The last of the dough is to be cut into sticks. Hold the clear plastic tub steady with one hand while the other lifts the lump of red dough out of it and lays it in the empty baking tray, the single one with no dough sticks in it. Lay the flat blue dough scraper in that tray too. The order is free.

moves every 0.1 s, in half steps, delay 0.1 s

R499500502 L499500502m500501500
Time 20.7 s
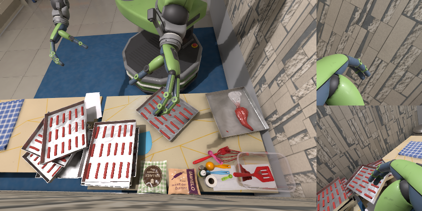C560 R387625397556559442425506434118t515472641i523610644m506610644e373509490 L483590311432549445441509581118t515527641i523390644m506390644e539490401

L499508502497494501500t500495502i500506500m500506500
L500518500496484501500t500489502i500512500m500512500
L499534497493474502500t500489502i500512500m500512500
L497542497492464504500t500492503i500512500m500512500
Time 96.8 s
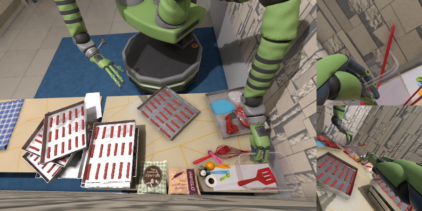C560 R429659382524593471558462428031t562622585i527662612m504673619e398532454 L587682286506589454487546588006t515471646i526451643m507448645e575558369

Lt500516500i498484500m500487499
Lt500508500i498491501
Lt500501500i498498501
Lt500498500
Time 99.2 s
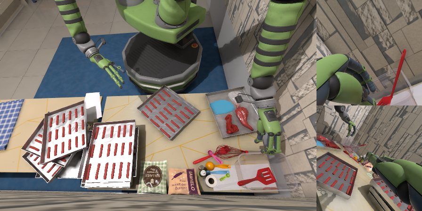C560 R429659382524593471558462428031t562622585i527662612m504673619e398532454 L586655299506591460486541590035t515484646i523434644m507434643e570532379

L485448594518500502500e476416559
L483452593518500502500
L485458581516500503500
L491468564512500502500
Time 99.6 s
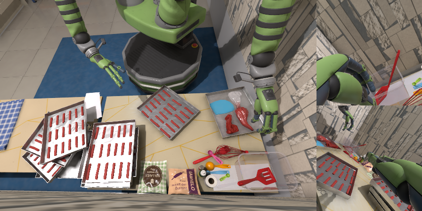C560 R429659382524593471558462428031t562622585i527662612m504673619e398532454 L583648314505595469486532594035t515484646i523434644m507434643e566517390

L495480540508500501500
L497492520
hold
hold
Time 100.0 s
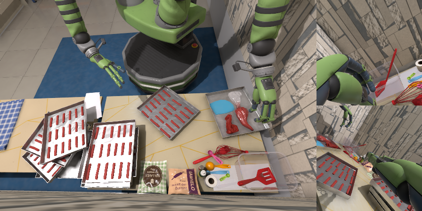C560 R429659382524593471558462428031t562622585i527662612m504673619e398532454 L582645319505596472485528595035t515484646i523434644m507434643e564513393

hold
hold
hold
hold
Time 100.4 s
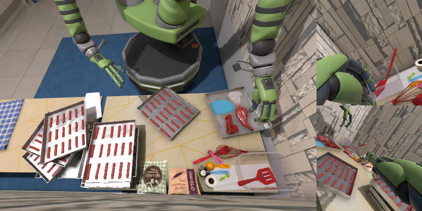C560 R429659382524593471558462428031t562622585i527662612m504673619e398532454 L582645319505596472485528595035t515484646i523434644m507434643e564513393

hold
hold
hold
hold
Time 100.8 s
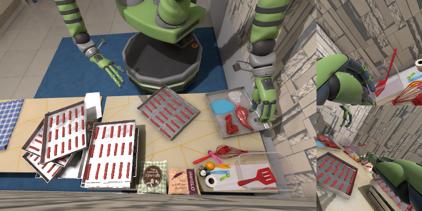C560 R429659382524593471558462428031t562622585i527662612m504673619e398532454 L582645319505596472485528595035t515484646i523434644m507434643e564513393

done
